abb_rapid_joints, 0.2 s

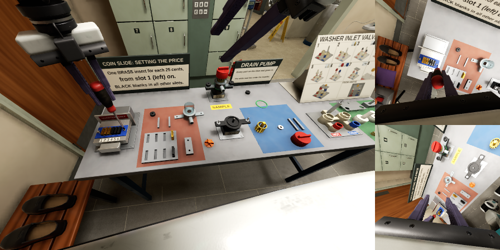R joints 115 56 -67 118 -77 90 144, 429 -159 350, 50 32 -80, -81 -16 -57, 54. L joints 124 31 -110 88 -61 90 74, 481 159 213, 0 0 -100, 37 -93 0, 29. Torso joints 369. Base. Head -13 52. Camera 144 -16 451, 61 -14 -78, -22 -98 0
T_ROB_R: MoveAbsJ [115.2,55.7,-67.1,118.0,-76.6,90.2,144.0], vmax, fine, tool0;
T_ROB_R: g_MoveTo 53.6;
T_ROB_L: MoveAbsJ [123.8,30.7,-109.9,87.8,-61.3,90.3,73.7], vmax, fine, tool0;
T_ROB_L: g_MoveTo 28.6;
Set_torso [369.0];
Set_base [0.0,0.0,0.0];
Set_head [-12.6,51.6];

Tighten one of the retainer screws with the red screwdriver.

T_ROB_L: MoveAbsJ [126.4,29.9,-113.8,87.3,-58.8,88.3,101.6], vmax, fine, tool0;
T_ROB_L: g_MoveTo 0.0;
Set_base [-0.1,0.0,0.0];
